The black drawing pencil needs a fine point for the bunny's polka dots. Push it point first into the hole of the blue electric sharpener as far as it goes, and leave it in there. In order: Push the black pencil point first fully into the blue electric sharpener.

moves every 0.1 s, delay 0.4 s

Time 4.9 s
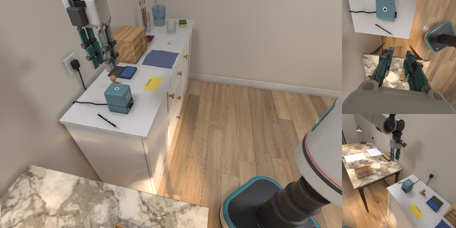C546 R447565371501600500598499480035e556457349

R479499516500463501500
R481499515500463501500
R483500513500465501500
R486500511500473500500
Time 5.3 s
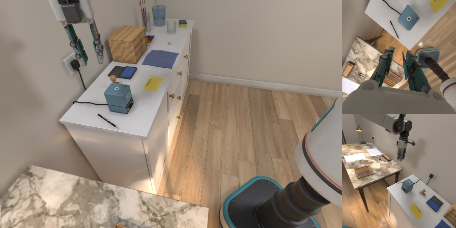C546 R435565379501600500593499536035e549469353

R489500509500484500500
R493500506500493501500
hold
hold
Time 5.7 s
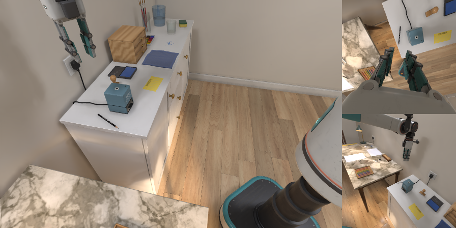C546 R427565384500600500567500574035e545480355

hold
hold
hold
hold
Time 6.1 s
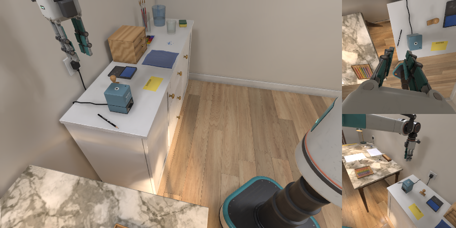C546 R424566386500600500559500580035e543488357

R504496499
hold
hold
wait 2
R502500499
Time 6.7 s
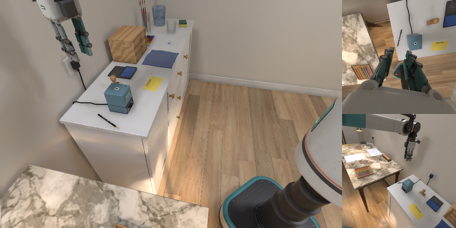C546 R425566386500600500560500580035e543487357

R502503499e497517500
R502507500e497522500
R502512500e497527500
R502515500e497529500
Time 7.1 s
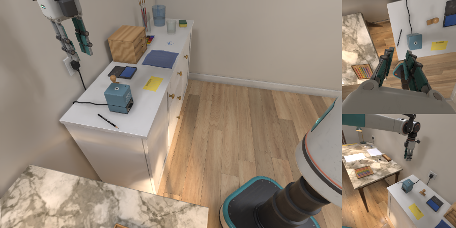C546 R425566386500600500560500580035e543487357

R502519499e497531500
R502522499e496532500
R502521499e496532500
R502517500e497531500
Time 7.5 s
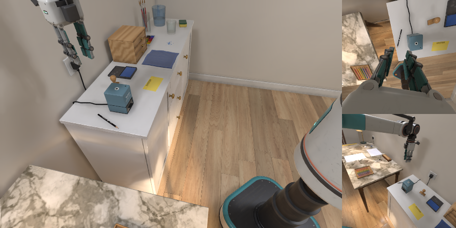C546 R425571386500600500560500580035e543493357

R502516500e497531500
R502517500e497531500
R502517500e497531500
R502517499e497531500
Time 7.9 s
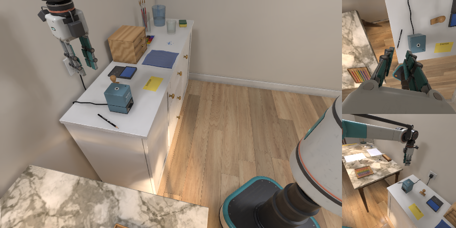C546 R425580386500600500560500580035e543500357

R502518499e497532500
R501520499e497533500
R501517500e497530500
R502513500e497526500
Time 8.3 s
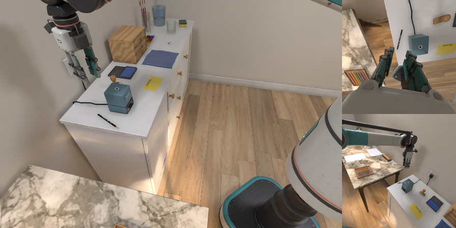C546 R425588386500600500560500580035e543508357

R502514500e497528501
R502515500e497528500
R502514500e497527500
R502515499e497528500
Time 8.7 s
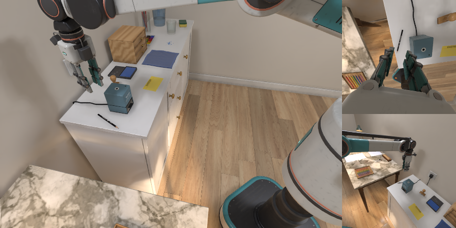C546 R425597386500600500560500580035e543517357

R502516499e497530500
R501518499e497531500
R501516500e497529500
R502513500e497526500
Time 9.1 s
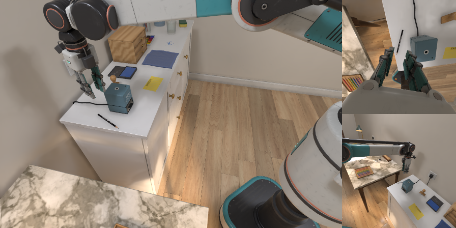C546 R425604386500600500560500580035e543524357

R502515500e498528500
R502515500e497528500
R501514499e497528500
R502514499e497528500
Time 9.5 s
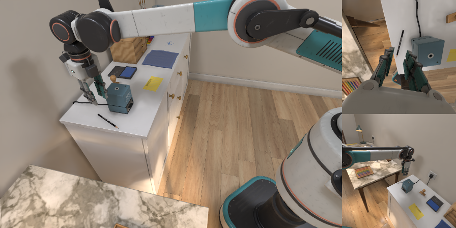C546 R425612386500600500560500580035e543532357

R502518499e497530500
R502520500e497532500
R501520500e497532500
R501517500e497529500
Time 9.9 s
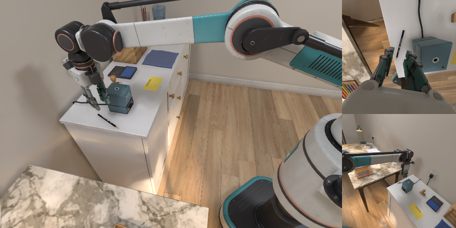C546 R425620386500600500560500580035e543540357

R502513500e497526500
R502514500e498527500
R501516500e498529501
R501514499e497526500
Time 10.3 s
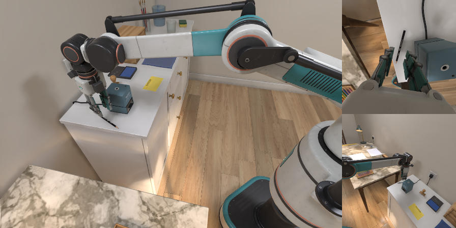C546 R425629386500600500560500580035e543549357

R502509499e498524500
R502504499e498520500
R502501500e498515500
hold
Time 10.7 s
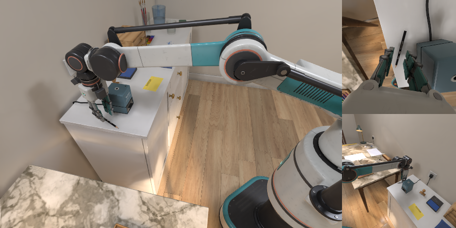C546 R425636386500600500560500580035e543557357

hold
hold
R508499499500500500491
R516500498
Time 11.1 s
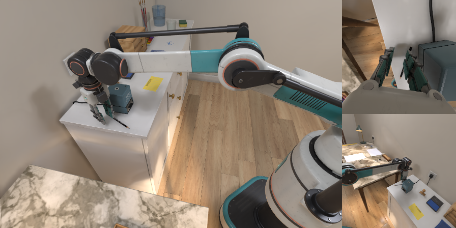C546 R425639386500600500560500580035e543561357

R524500498501501500500
R529501498
R527501498
R520502499500500500496
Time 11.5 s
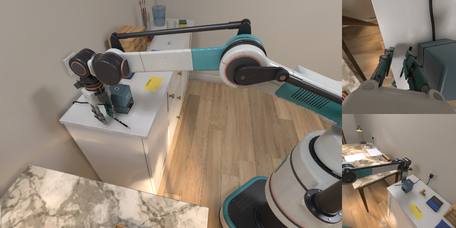C546 R428640386500600500560500580034e545555356

R511506499
R505510499
R501509499
R501505500
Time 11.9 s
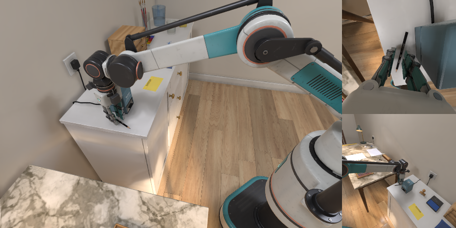C546 R439641385499600501560500580022e551542356

R501502500
R502502500
hold
hold
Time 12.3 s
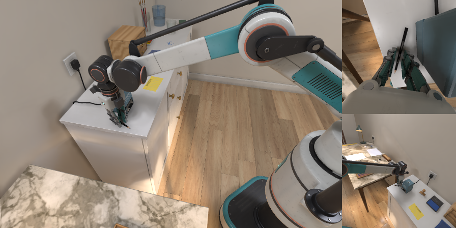C546 R440645385500600501560500580022e551542356

R501502500500500500490
R501502500500500500490
R501502500501500500490
R501502499501500500490
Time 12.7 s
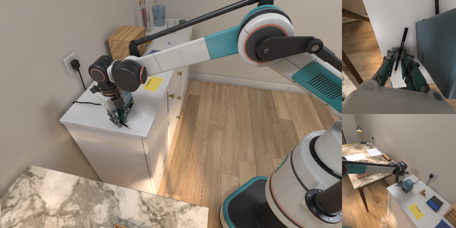C546 R440645385499600500560500580022e550543356

R502501500501500500494
R502501500501500500489
hold
hold
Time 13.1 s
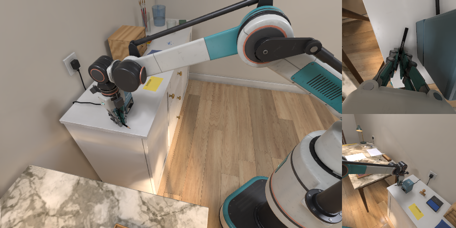C546 R439645385500600500560500580011e550543356

R502495501501500501500
R502485501502500503500
R502471501505500507500
R501459502510500512500
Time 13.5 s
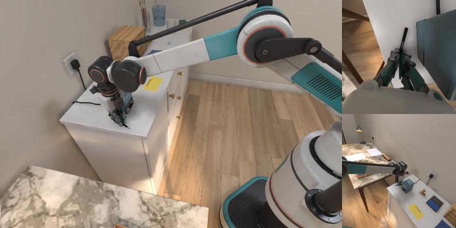C546 R440646385500600500561500580007e550543356

R501455504514501517500
R501455507517501520500
R500458509518501521500
R500461509519501522500
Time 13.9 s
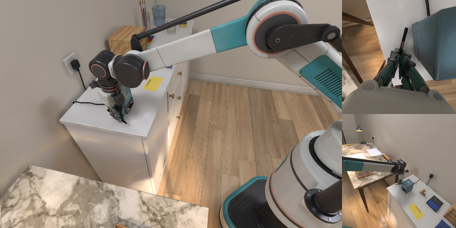C546 R440637386493600506561500580007e553537355

R501464510519501523500
R501466511519501523500
R501468512519501523500
R501470512519501523500
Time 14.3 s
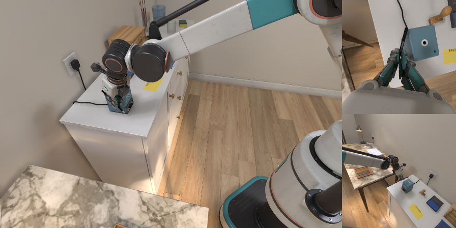C546 R439619389465589529562499578007e568518348

R502472513519501523500
R502474514520501522500
R502478515519501522500
R502481516518501522500
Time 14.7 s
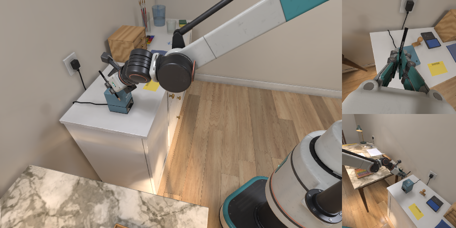C546 R439604395437556553564499577007e578508343

R502487515515501519500
R503494512511500513500
R502497508507500508500
hold
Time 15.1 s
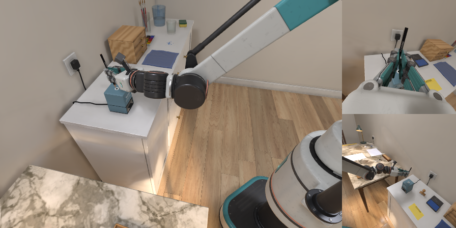C546 R440596401426522564565499576007e576509344

hold
hold
R502504502
R502510503
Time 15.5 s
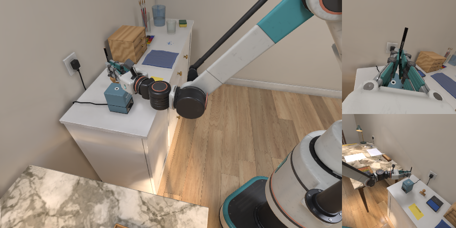C546 R440593406424500565565500576007e570515347

R501515503
R501517502
R502516501
R502514501
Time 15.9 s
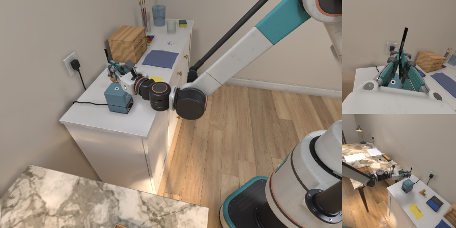C546 R440596406424499565565500576007e568517348

R501511500
R501510500
R502509500
R502509500
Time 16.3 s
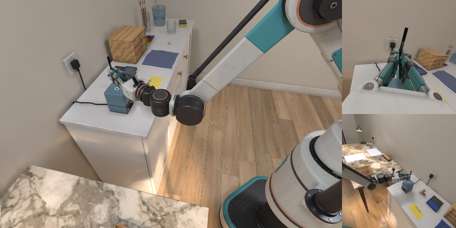C546 R440603407424499565565500576007e564521349

R501509499499500499500
R501509499
R502509499
R502507499
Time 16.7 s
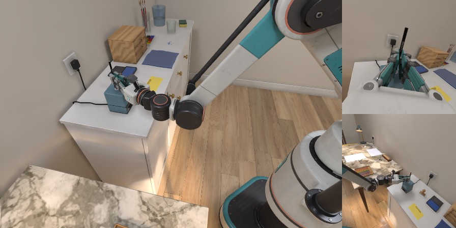C546 R440608407424499565565500576007e561525350

R502505499
R502504499
R502503499
R502502499
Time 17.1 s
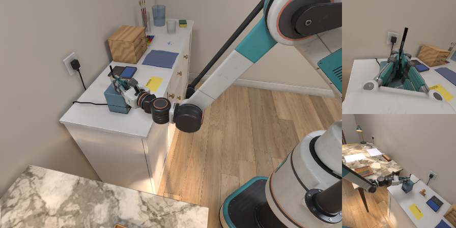C546 R440612407424500565565500576007e559528350

hold
hold
hold
hold
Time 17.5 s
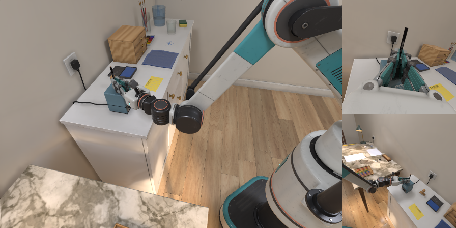C546 R440613407424499565565500576007e558529350

hold
hold
hold
hold
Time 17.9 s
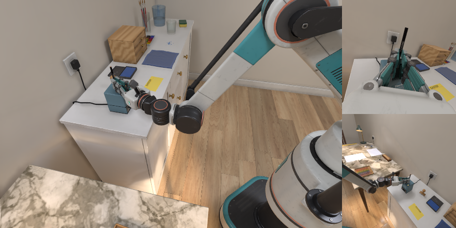C546 R440613407424499565565500576007e558529350

hold
R502501499499501499529
hold
R502500499499500500500
R502497499
R503495499
R504496498
R507496494
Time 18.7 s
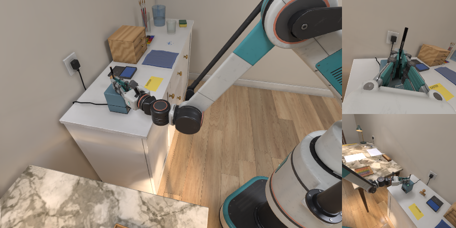C546 R440614407425499566566500575020e558529350

R512495490
R518493484
R522491480
R523491481
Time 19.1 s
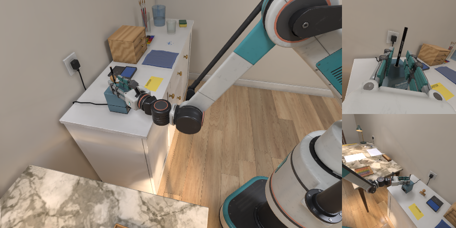C546 R441613407425500566566500575036e558528350

R520492484
R513494489
R507495493
R504497497
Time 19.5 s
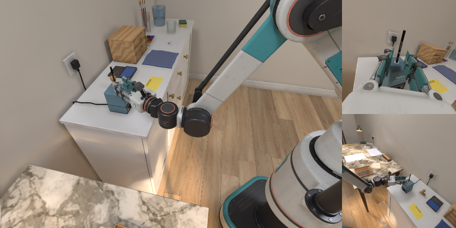C546 R449611399425500566566500575036e562522346

hold
hold
hold
hold
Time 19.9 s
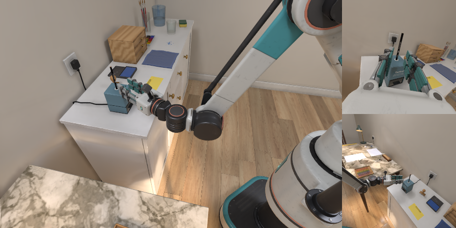C546 R454609395425500566566500575036e564520344

hold
hold
hold
hold
